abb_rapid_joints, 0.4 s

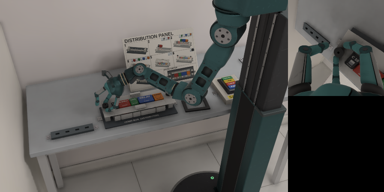R joints 46 11 91 55 -53 120, 516 -271 86, 53 -5 -85, -85 0 -53, 45, tips 0 -31 152, 27 16 152, -26 15 152. Torso joints 766. Base. Camera 658 971 1159, -20 -74 -64, -96 28 -2
MoveAbsJ [45.6,11.2,91.3,55.0,-52.5,120.3], vmax, fine, tool0;
g_MoveTo 44.7;
Set_thumb [0.0,-30.8,152.2];
Set_index [27.5,15.9,152.4];
Set_middle [-25.5,14.7,151.6];
Set_torso [766.0];
Set_base [0.0,0.0,0.0];

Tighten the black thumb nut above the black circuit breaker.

MoveAbsJ [42.1,17.2,90.4,39.0,-62.1,133.8], vmax, fine, tool0;
g_MoveTo 47.6;
Set_thumb [0.0,-30.9,152.2];
Set_index [27.4,15.2,152.4];
Set_middle [-29.2,16.5,152.6];
